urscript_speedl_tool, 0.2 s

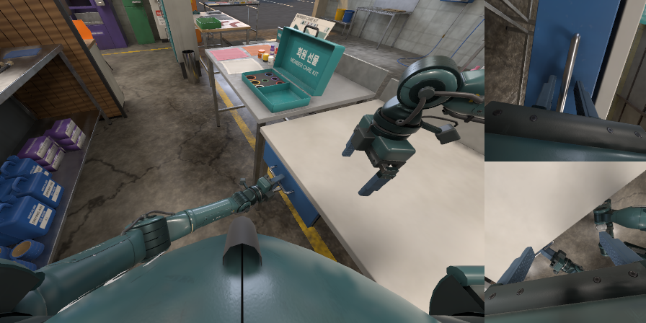R 276 317 259, 0 100 1, -9 1 -100, 110. L 157 578 416, 79 18 59, 17 -98 6, 32. Base. Head 0 48. Camera 1312, 0 74 67, 100 0 0

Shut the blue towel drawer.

speedl(in_tool([0.000, 0.000, 0.000, 0.00, 0.00, 0.00]), a=5) # right
rq_move(0) # right
speedl(in_tool([0.002, -0.004, -0.002, 0.00, 0.00, 0.00]), a=5) # left
rq_move(181) # left
set_base([-0.001, 0.001, 0.00])
set_head([0.00, 0.00])
